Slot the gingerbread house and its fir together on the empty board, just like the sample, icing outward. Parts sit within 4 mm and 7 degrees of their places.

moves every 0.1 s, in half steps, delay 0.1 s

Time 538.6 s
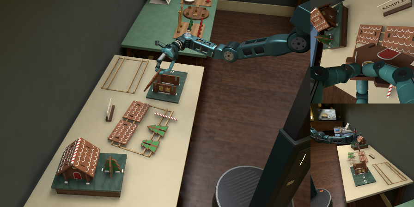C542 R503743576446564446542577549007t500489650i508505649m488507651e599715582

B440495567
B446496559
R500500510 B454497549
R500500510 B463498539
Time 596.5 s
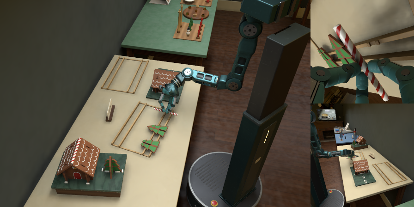C542 R515801566476577441595532503009t500489651i516509653m492505653e608758580

R500492516503500500500
R498482532507498499500
R497470554513498497500
R496462569519498495500
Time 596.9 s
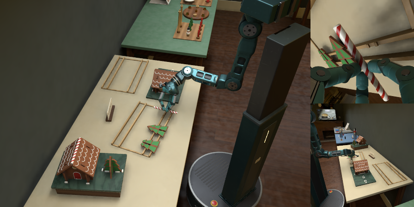C542 R514799570476578442595532504009t500489651i516509653m492505653e606758580

R496454585523496494500
R496448592528496493500
R499444595528498493500
R499442592528498493500i491495496m508496496
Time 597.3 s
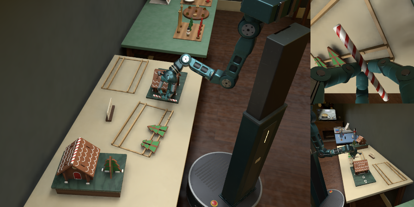C542 R513790587480587456596527511009t500489651i516509653m492505653e599757585

R500442594528498491500t500502499i490494495m509495495
R503444594528498491500
R506448595527496492500
R507454593528496491500i491495496m507496496
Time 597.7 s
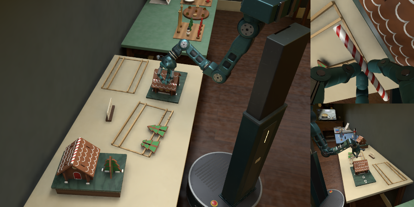C542 R514778608486596474597519517008t500489651i516509653m492504653e590753593

R508466588527496489500t500501500i492496497m506497497
R508480575526496487500t500500499
R508494555520496487500t500500499
R506504533515498490500
